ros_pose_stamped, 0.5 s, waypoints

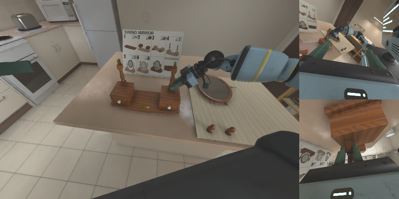R 557 -243 103, 27 65 -71, -92 39 0, 23. L 347 152 375, 14 -99 -7, -92 -16 37, 110. Base. Camera 174 -20 450, 67 -17 -72, -25 -97 0
right_pose: {position: {x: 0.5569, y: -0.2432, z: 0.1034}, orientation: {x: -0.508, y: 0.772, z: 0.211, w: 0.317}}
right_gripper: {position: 0.0228}
left_pose: {position: {x: 0.3472, y: 0.1518, z: 0.3747}, orientation: {x: 0.633, y: -0.367, z: 0.423, w: 0.535}}
left_gripper: {position: 0.1100}
base: {forward: 0.0000, left: 0.0000, turn_left: 0.000}

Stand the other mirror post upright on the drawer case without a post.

right_pose: {position: {x: 0.5567, y: -0.2432, z: 0.0974}, orientation: {x: -0.508, y: 0.772, z: 0.211, w: 0.319}}
right_gripper: {position: 0.0418}
left_pose: {position: {x: 0.3471, y: 0.1518, z: 0.3748}, orientation: {x: 0.633, y: -0.367, z: 0.423, w: 0.535}}
base: {forward: 0.0000, left: -0.0001, turn_left: 0.000}
